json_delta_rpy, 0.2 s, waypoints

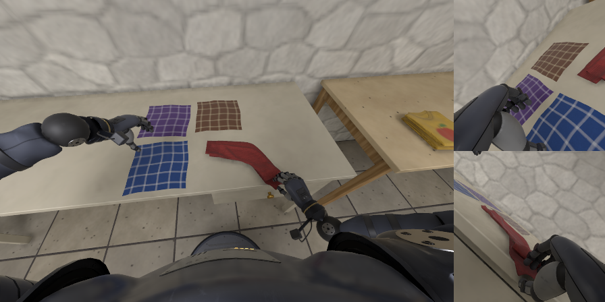R 349 -238 803, 59 21 -78, 74 26 62, 23, tips 15 29 125, 21 67 126, 4 67 126, -13 65 122, -28 67 109. L 497 262 972, 13 -5 -99, -93 34 -14, 69, tips 15 -4 124, 21 -89 125, 4 -89 125, -12 -89 122, -27 -90 109. Base. Head -5 55. Camera 122 -6 1394, 57 -5 -82, -9 -100 0

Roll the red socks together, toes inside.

{"right": {"position": {"x": -4.3, "y": -1.2, "z": 3.5}, "rotation": {"roll": 0.6, "pitch": -1.3, "yaw": 0.0}, "grip": 0.09, "thumb": {"thumb_x": 0.1, "thumb_y": 7.0, "thumb_z": 0.0}, "index": {"index_x": 0.0, "index_y": -8.0, "index_z": -0.1}, "middle": {"middle_x": 0.0, "middle_y": -7.8, "middle_z": -0.1}, "ring": {"ring_x": 0.0, "ring_y": -6.4, "ring_z": 0.0}, "little": {"little_x": 0.1, "little_y": -6.7, "little_z": 0.0}}, "left": {"thumb": {"thumb_x": 0.0, "thumb_y": 0.3, "thumb_z": 0.0}, "index": {"index_x": 0.0, "index_y": 0.4, "index_z": 0.0}, "middle": {"middle_x": 0.0, "middle_y": -0.2, "middle_z": 0.0}, "ring": {"ring_x": 0.1, "ring_y": 0.8, "ring_z": 0.0}, "little": {"little_x": -0.5, "little_y": 0.1, "little_z": -0.1}}, "base": {"forward": 0.2, "left": 0.0, "turn_left": 0.1}, "head": {"pan": 0.3, "tilt": 0.0}}
